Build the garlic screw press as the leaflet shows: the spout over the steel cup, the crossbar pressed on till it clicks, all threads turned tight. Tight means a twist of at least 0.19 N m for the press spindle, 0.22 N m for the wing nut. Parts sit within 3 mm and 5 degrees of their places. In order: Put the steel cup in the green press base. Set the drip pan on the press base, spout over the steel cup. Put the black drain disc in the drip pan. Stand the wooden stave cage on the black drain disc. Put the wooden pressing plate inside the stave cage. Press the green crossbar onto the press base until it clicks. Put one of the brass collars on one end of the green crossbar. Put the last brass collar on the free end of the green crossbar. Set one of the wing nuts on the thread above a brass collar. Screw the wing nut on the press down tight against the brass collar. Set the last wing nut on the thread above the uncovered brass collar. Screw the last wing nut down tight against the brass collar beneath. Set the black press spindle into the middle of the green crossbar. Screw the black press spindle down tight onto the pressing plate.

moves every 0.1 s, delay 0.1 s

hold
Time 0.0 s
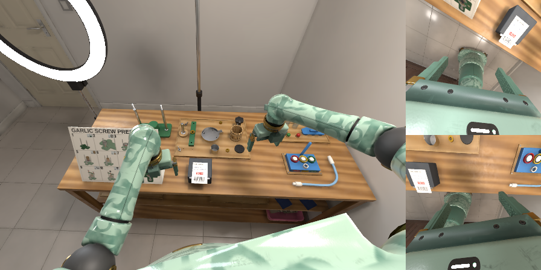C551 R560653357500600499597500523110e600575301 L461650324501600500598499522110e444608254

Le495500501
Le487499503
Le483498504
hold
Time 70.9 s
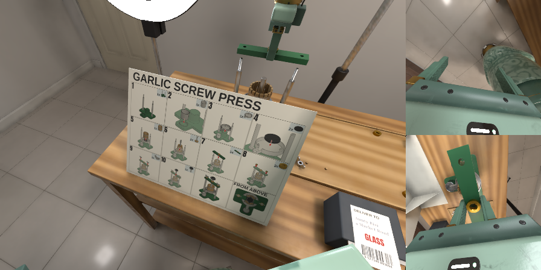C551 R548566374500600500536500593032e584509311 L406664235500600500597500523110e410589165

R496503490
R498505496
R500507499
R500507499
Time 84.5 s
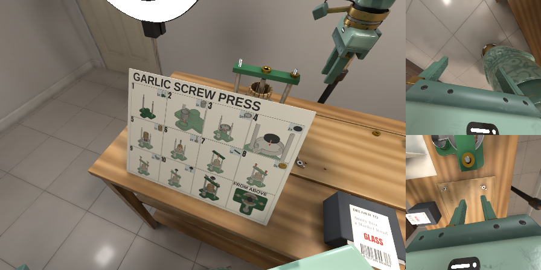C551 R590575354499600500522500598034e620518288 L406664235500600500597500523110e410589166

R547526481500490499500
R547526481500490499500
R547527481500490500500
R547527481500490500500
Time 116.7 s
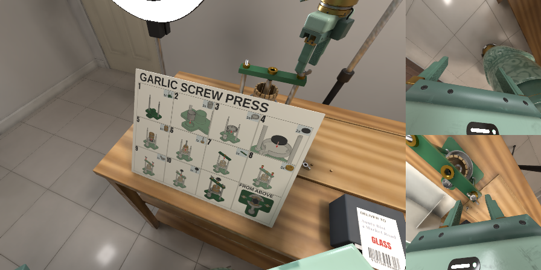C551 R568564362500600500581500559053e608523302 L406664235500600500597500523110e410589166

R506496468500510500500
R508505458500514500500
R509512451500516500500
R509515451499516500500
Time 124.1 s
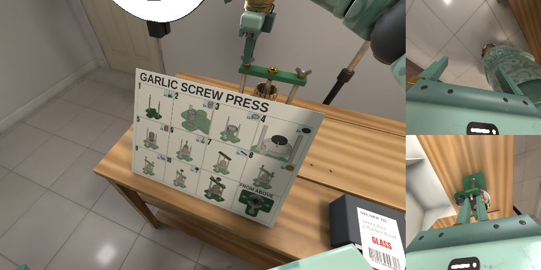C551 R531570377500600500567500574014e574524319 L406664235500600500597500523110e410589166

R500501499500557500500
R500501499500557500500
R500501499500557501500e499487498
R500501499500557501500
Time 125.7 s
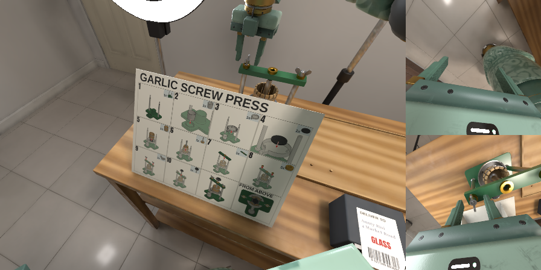C551 R531571377500600500588500452046e573517317 L406664235500600500597500523110e410589166

R478504487500485500500
R473503493500482500500
R474501504500481500500
R482500514500480500500
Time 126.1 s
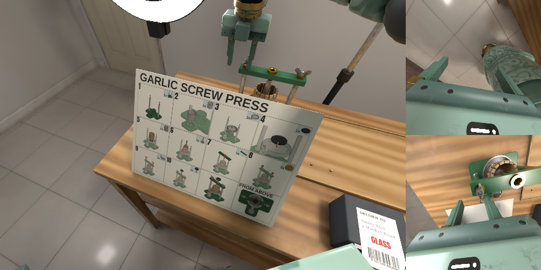C551 R521572375501600500597499475047e567519319 L405664235500600500597500523110e410590166

R492500520500480500500
R505500520500480500500
R516499516500481500500
R524499504501481500500
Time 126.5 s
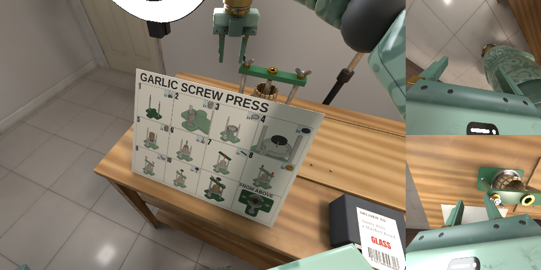C551 R521572381500600499600500500046e559523320 L406664235500600500597500523110e410589166

R527500491501481500500
R522500479501480500500
R514500471500480500500e541493492
R501499468499481500500e528493493
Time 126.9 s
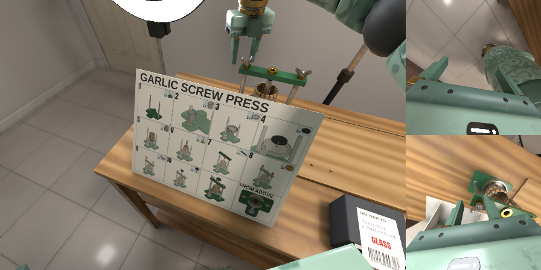C551 R530572375500600500595500532046e575522318 L405664235500600500597500523110e410589166

R490499470499481500500e515497496
R480499484500481500500e498503501
R477500497499481500500e483504505
R479500509499481500500
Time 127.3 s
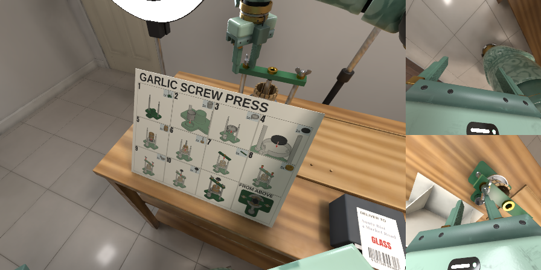C551 R525572368500600500584499554047e576522318 L405664235500600500597500523110e409589166

R487500516500480500500
R500500521500480500500
R513500520500481500500
R523499510501481500500
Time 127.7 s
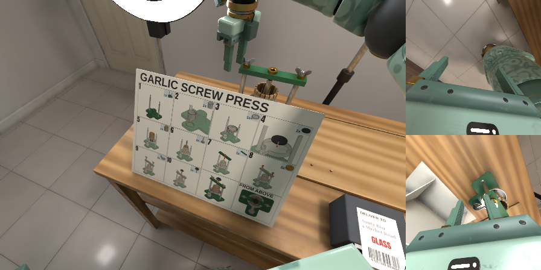C551 R523572376500600499563501578046e568525320 L406664235500600500597500523110e410589166

R529499498501481500500
R530500487500480500500
R526500481500481500500
R513500476500481500500
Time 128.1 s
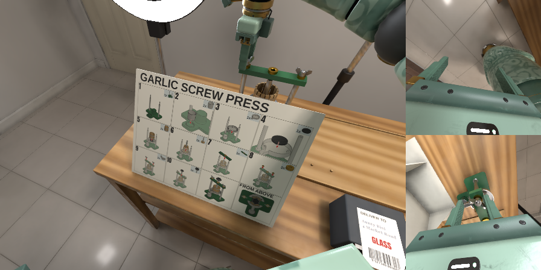C551 R534572372500600500538500592046e581527317 L406664235500600500597500523110e410589166

R498499474500481500500
R485499482500481499500
R479499492499480500500
R479500504499480500500
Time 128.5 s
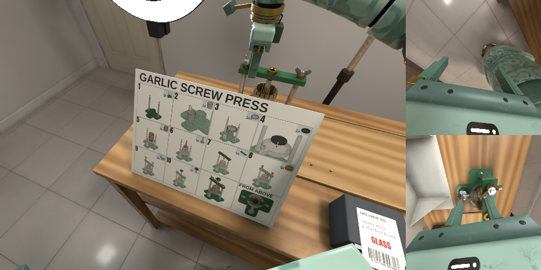C551 R530572365501600500511500599046e583528317 L405664235500600500597500523110e410589166

R482500514500480500500
R495500522500481500500
R509499525500481500500
R522500521500481500500
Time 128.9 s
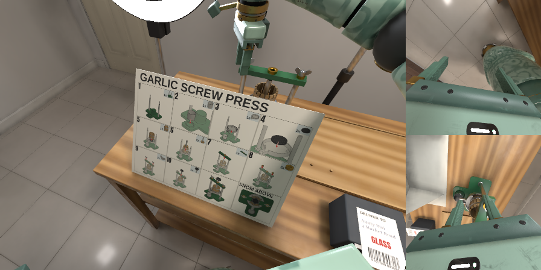C551 R527572372500600499485501599046e575530320 L406664235500600500597500523110e410589166

R528500512501481500500
R532500500501481500500
R529499489501480500500
R516499481500481500500
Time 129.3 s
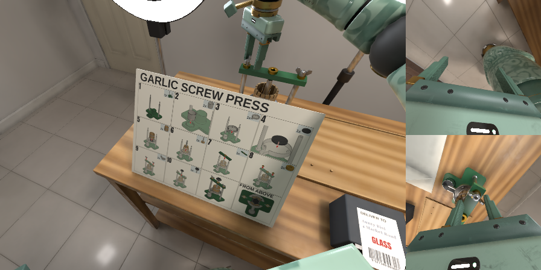C551 R539572374500600500455500589047e582533317 L405664235500600500597500523110e410589166

R502500476500481500500
R489500480500481500500
R482499487500481500500
R478499500499480500500
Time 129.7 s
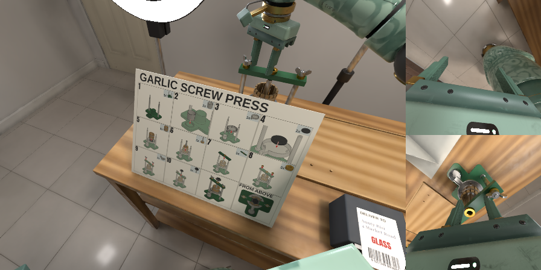C551 R538572367500600500434500575046e586534316 L405664235500600500597500523110e409589166

R479499513499481499500
R490500523500481500500
R499500526501481500500
R501500520501489500500
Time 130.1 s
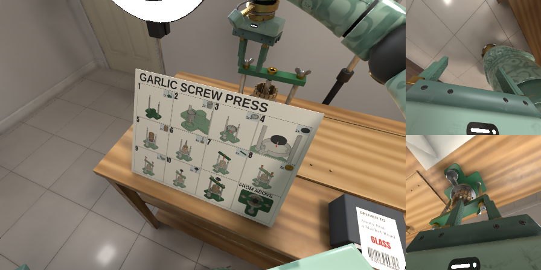C551 R532572373500600499416500554046e576536320 L406664235500600500597500523110e410589166

R497500510
R496499503500500500500
hold
hold
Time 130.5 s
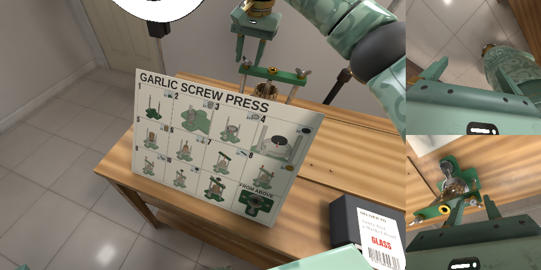C551 R531572377500600499412501548046e572536320 L406664235500600500597500523110e410589166

hold
R500500500500500500460
R500500500500500500460
R500500500500500500460
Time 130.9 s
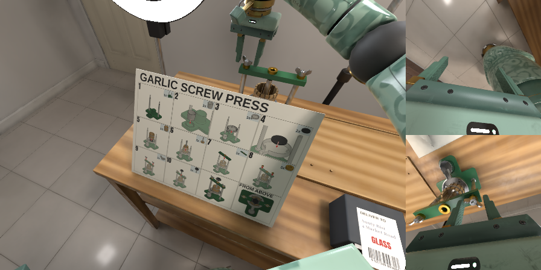C551 R531572377500600499412501548015e572536320 L406664235500600500597500523110e410589166

R500499499501500500484
hold
hold
R500499499500511500500
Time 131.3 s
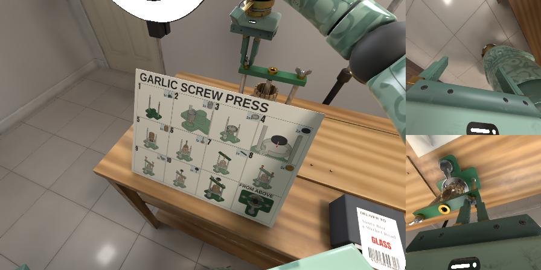C551 R531572377501600500413501549015e572536320 L406664235500600500597500523110e410589166

R500499499500530500500
R500499499500544501500
R500499499500549501500
R499499499500549500500
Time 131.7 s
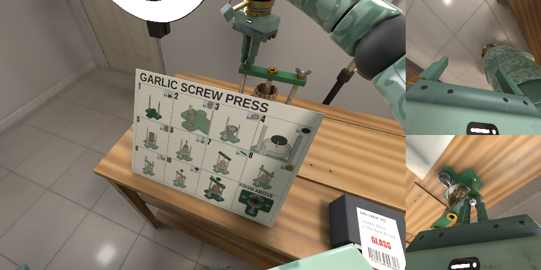C551 R531572377500600500451500587015e573533320 L405664235500600500597500523110e410589166

R499499500500550500500
R499499500500550501500
R499499500500550501500
R499500500500550500500
